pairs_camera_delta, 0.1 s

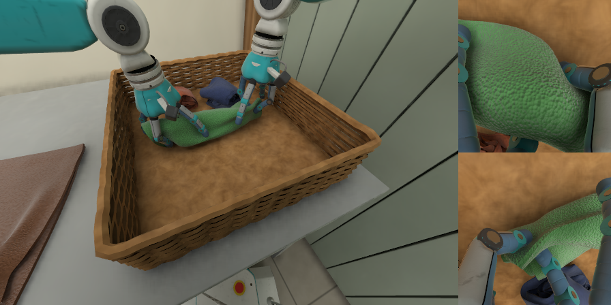R 58 -117 425, -12 70 70, -87 -41 26, 5, tips 0 -13 122, 76 0 122, 0 6 119, -82 0 120. L -131 -49 393, 10 62 78, -16 78 -60, 6, tips 0 34 122, 77 0 121, 0 14 117, -76 0 122. Base. Head -6 49. Camera 291, 0 -66 -75

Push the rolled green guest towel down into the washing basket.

R: position x=+0 y=+0 z=+2 rotation rx=+0.1 ry=+0.0 rz=-0.1 grip=-5 thumb thumb_x=+0 thumb_y=+19 thumb_z=-12 index index_x=+0 index_y=+0 index_z=+0 middle middle_x=+0 middle_y=-20 middle_z=-14 ring ring_x=-3 ring_y=+0 ring_z=-2 | L: position x=+0 y=+0 z=+1 rotation rx=+0.0 ry=+0.0 rz=+0.5 grip=-6 thumb thumb_x=+0 thumb_y=-26 thumb_z=-11 index index_x=-2 index_y=+0 index_z=+1 middle middle_x=+0 middle_y=+24 middle_z=-25 ring ring_x=+0 ring_y=+0 ring_z=+0 | base forward=+0 left=+0 turn_left=+0.0
